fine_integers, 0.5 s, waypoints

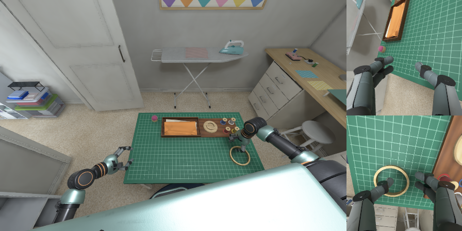R 332 -465 878, -1 0 -100, 100 0 -1, 45, tips 0 -32 145, 12 31 147, -12 31 146. L 384 176 935, 50 -58 -64, -79 0 -62, 46, tips 0 32 146, 12 -31 147, -12 -31 147. Base. Head -12 53. Camera 125 -18 1587, 59 -12 -80, -21 -98 0
33249,-46454,87775,-22158,-22201,47,4514,0,-3158,14536,1151,3063,14678,-1152,3069,14640,38423,17632,93456,-17584,22050,-13196,4577,0,3199,14575,1152,-3071,14706,-1151,-3103,14694,0,0,0,-2083,9242

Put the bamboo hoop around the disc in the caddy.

33249,-46454,87775,-22058,-22316,32,4519,0,-3168,14532,1151,3049,14670,-1152,3079,14633,38423,17632,93456,-17484,22206,-13236,4591,0,3274,14579,1152,-3133,14703,-1151,-3096,14697,840,-1437,-1220,-2054,9250
